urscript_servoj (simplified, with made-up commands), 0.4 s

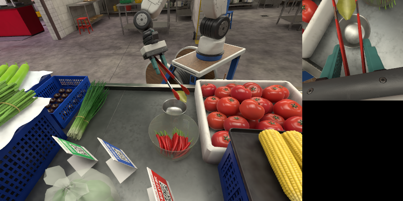R joints 95 17 120 48 54 -123, 328 -526 948, 59 -4 -80, -7 -100 0, 36. Camera 795 -908 1277, -64 42 -64, 60 80 -7
servoj([1.6528, 0.3047, 2.0994, 0.8311, 0.9396, -2.1543])
rq_move(172)

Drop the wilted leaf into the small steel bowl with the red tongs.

servoj([1.7226, 0.4416, 2.0879, 0.8295, 0.9121, -2.3365])
rq_move(176)
